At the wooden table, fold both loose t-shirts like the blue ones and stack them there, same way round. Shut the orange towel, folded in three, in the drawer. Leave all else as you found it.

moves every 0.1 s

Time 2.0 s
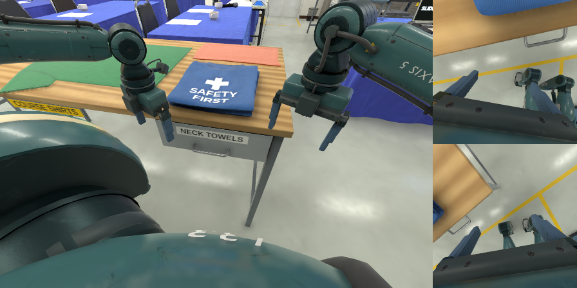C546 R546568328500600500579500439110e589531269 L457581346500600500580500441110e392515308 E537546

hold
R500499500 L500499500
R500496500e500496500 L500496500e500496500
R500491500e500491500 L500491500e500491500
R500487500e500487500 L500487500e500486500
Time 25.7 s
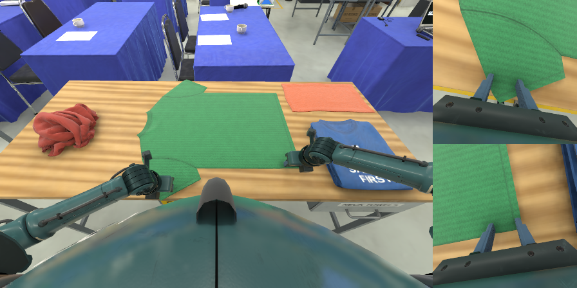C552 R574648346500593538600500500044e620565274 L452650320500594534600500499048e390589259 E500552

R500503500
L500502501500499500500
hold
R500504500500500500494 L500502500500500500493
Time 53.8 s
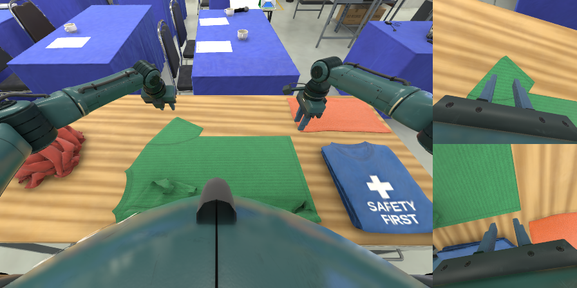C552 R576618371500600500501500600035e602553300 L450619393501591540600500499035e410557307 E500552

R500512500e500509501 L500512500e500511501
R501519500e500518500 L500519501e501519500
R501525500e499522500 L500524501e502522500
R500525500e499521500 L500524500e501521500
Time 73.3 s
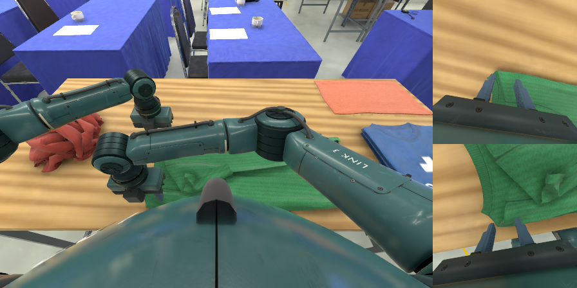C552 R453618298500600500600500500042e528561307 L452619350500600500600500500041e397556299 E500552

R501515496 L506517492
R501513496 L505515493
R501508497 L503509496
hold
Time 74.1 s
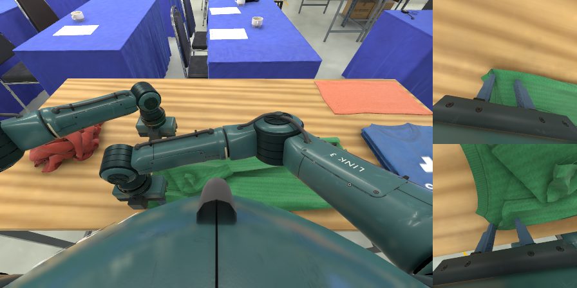C552 R453624297500600500600500500042e528563306 L454626347500600500600500500041e397559298 E500552

R500503500 L500503500
R500503500 L500504500
R500503500 L500504500
R500504500 L500504500
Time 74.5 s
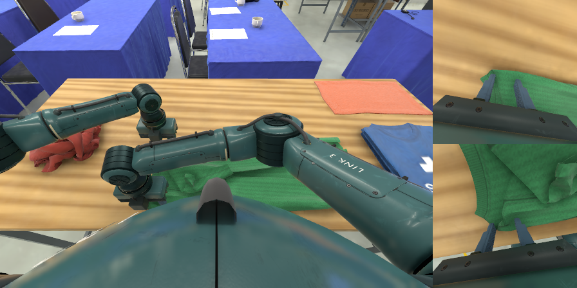C552 R453625297500600500600500500042e528564306 L454627347500600500600500500041e397560298 E500552

R500504500 L500504500
R500503500 L500504500
R500504500 L500504501
L499504500
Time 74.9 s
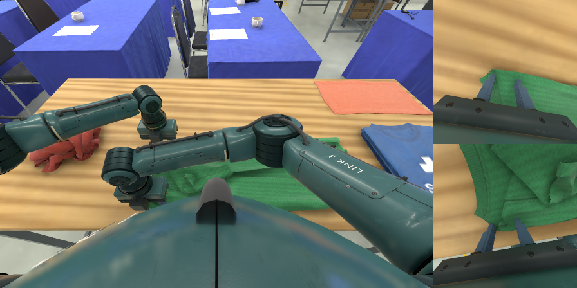C552 R453626297500600500600500500042e528564306 L454628347500600500600500500041e398561298 E500552

L499504500
R500503500
R501503500500500500493 L500504500499499500494
L501504500
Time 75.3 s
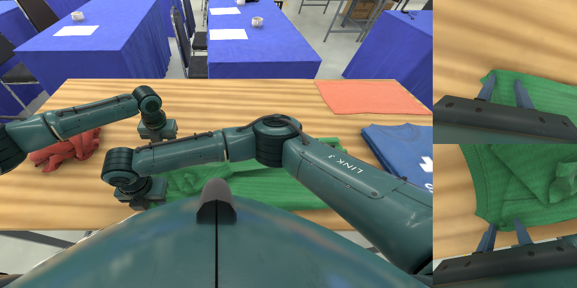C552 R453626297500600500600500500039e528564306 L454628347500600500600500500040e398561298 E500552

R502503500500500500490 L502503500500500501490
R503503500 L501504500
R503503500499500501492 L501504500499500500490
R503503501 L502504499499500500500
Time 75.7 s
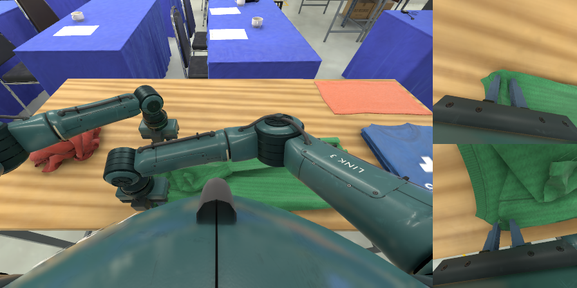C552 R455626297500600500600500500021e529564307 L455628347501600500600499500021e398561299 E500552

R503504500499500500492 L502504499500500501492
R503504500500500500500 L503504499
R503503500500500500495 L502504500499500500494
R504503500 L503504500499500500500
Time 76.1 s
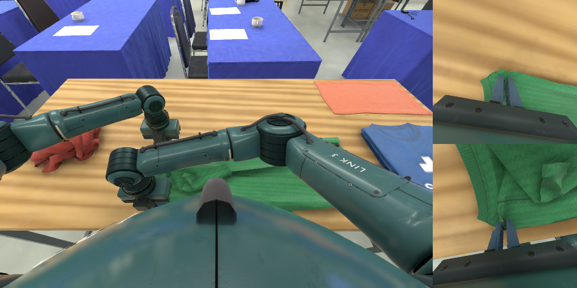C552 R456626297500600501600500500009e530564307 L456628347500600500600500500008e399561299 E500552

R503504500 L503504500
R504504501 L503504499
L503503499
R503504500
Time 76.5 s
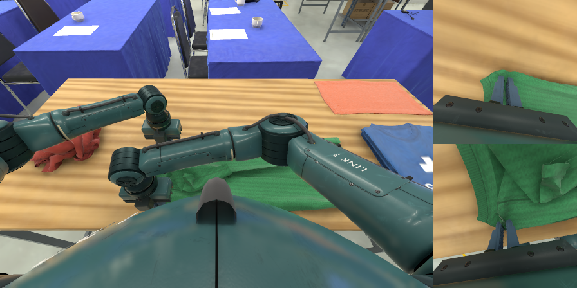C552 R456626297500600500600500500009e531564307 L457628347500600500600500500008e400561299 E500552

R503504500 L502504500
hold
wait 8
R502502501 L501502500
R503494501499501500500 L502493499
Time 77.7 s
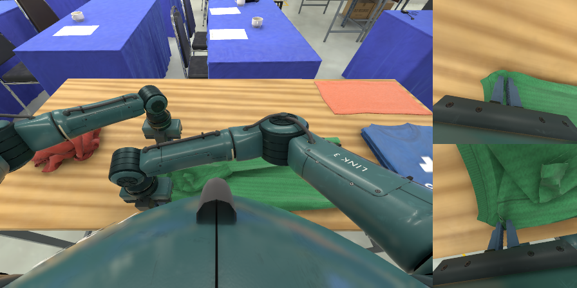C552 R457626297500600500600500500009e531564307 L457628347500600500600500500008e400561300 E500552

R505485502499501501495 L504483499500501501500
R506478501500500502500 L505476500500501502495
R507477500500500502500 L507474501500500502500
R508477501500500502500 L508475501500500502500
